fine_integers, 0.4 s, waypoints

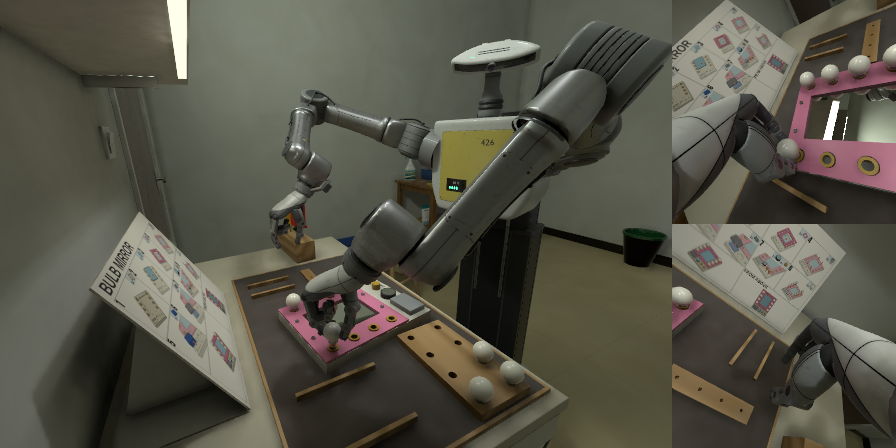R 592 -303 120, 0 0 -100, 97 -24 0, 25, tips 14 22 134, 16 79 135, 7 47 80, -11 43 71. L 718 60 77, 0 0 -100, -52 86 0, 16, tips 15 -28 134, 17 -71 135, 7 -49 67, -11 -47 60. Base. Camera 1000 444 426, -59 -75 -29, -77 63 -5
59217,-30263,12007,24726,19356,28,2520,1385,2168,13385,1617,7935,13523,702,4681,7983,-1070,4345,7110,71817,6041,7676,8434,-30256,-6,1601,1483,-2777,13394,1663,-7137,13503,698,-4859,6745,-1072,-4675,6026,0,0,0

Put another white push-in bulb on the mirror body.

59207,-30265,12011,24723,19354,26,2537,1385,2109,13409,1611,7938,13520,698,4681,7940,-1070,4340,7094,71845,5986,6601,8429,-30252,9,80,1584,-4580,12895,1896,-5443,13006,700,-4833,6776,-1070,-4607,6060,0,3,-1
